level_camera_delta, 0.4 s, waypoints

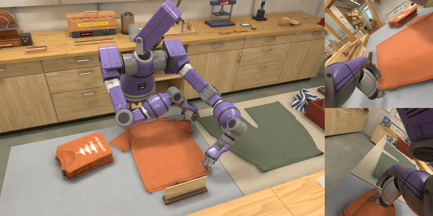R 178 879 1119, 0 100 1, 97 0 25, 29, tips 16 26 123, 21 70 124, 4 72 124, -12 74 122. L 250 883 776, -5 100 -3, 82 6 57, 32, tips 15 -23 124, 21 -71 125, 4 -70 125, -12 -71 122. Base. Camera 1721, 1 58 81, 100 -2 0

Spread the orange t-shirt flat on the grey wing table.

R498521501500500500508t500494501i500503500m500501500r500500500 L499516500502500497500t500500500i500500500m500500500r500500499
